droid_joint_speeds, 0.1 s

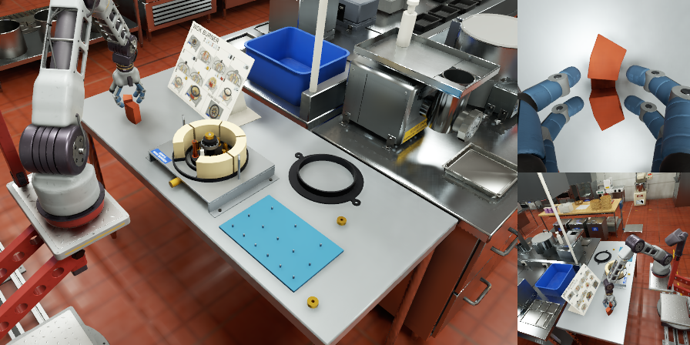R joints -44 41 101 14 29 44, 693 446 85, 4 20 -98, 98 -21 -1, 47, tips 19 -31 147, 18 31 146, -18 31 146, -18 -32 147. Torso joints 432. Base. Camera 31 -988 1012, 52 55 -65, 74 -67 3

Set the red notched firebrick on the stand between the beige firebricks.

[0.00, 0.10, -0.03, 0.04, -0.07, -0.05, 0.63, 0.000, 0.000, 0.000, 0.000, 0.000, 0.000, 0.000, 0.000, 0.000, 0.000, 0.000, 0.000, 0.000, 0.000, 0.000, 0.00]
